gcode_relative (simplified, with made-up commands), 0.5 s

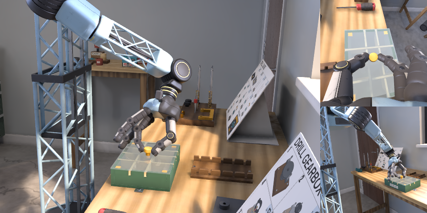R 382 -484 82, -18 -67 -72, -98 17 9, 20, tips 0 -23 175, 30 94 176, 0 20 178, -30 96 176. Camera 606 -1576 516, -17 95 -26, 98 18 2

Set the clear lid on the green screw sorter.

G91 G1 X0.1 Y0.1 Z-0.9 A0.0 B0.0 C0.0 S27.0
M100 (thumb) 0.0 -7.5 1.0
M100 (middle) 0.0 10.1 2.2
M100 (ring) 0.0 1.4 0.0
